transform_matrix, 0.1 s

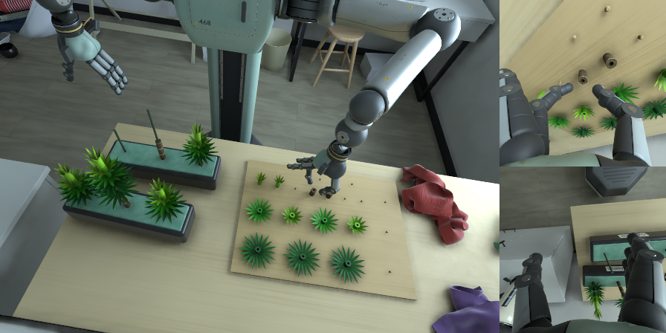R 371 -318 252, 0 0 -100, 0 100 0, 126, tips 0 -75 145, 23 74 147, 0 74 147, -23 74 147. L 480 364 65, 12 -9 -99, 64 77 1, 29, tips 0 24 145, 23 -99 132, 0 -23 146, -23 -101 131. Base. Camera 936 159 805, -55 -1 -84, -14 99 8
right matrix: -1.000 0.000 0.002 0.371 0.000 1.000 0.000 -0.318 -0.002 0.000 -1.000 0.252; gripper: 0.126; thumb: 0.000 -0.075 0.145; index: 0.023 0.074 0.147; middle: 0.000 0.074 0.147; ring: -0.023 0.074 0.147
left matrix: -0.760 0.640 0.115 0.480 0.634 0.768 -0.089 0.364 -0.145 0.006 -0.989 0.065; gripper: 0.029; thumb: 0.000 0.024 0.145; index: 0.023 -0.099 0.132; middle: 0.000 -0.023 0.146; ring: -0.023 -0.101 0.131
base: 0.000 0.000 0.000

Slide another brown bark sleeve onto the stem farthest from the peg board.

right matrix: -1.000 0.000 0.004 0.371 0.000 1.000 0.000 -0.318 -0.004 0.000 -1.000 0.252
left matrix: -0.760 0.640 0.116 0.479 0.634 0.768 -0.088 0.364 -0.145 0.006 -0.989 0.049; thumb: 0.000 0.024 0.144; index: 0.023 -0.103 0.128; ring: -0.023 -0.103 0.129
